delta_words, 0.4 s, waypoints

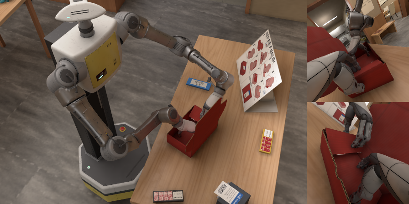R 114 1574 1013, 1 100 0, 100 -1 -8, 88, tips 10 0 134, 25 101 136, 7 108 135, -11 102 131. L 209 1527 1104, -17 97 -20, 53 26 81, 44, tips 14 -22 134, 25 -80 136, 7 -83 136, -12 -79 131. Base. Camera 1592, -4 78 62, 100 5 0

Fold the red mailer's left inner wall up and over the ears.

R left 2 down 15 near 1 tipaway 0 close 15t501520501i500492501m500494501r500500500 L right 3 down 15 away 2 tipaway 6 tipright 5 close 12t500492499i499505499m500503499r500502500 B500500500
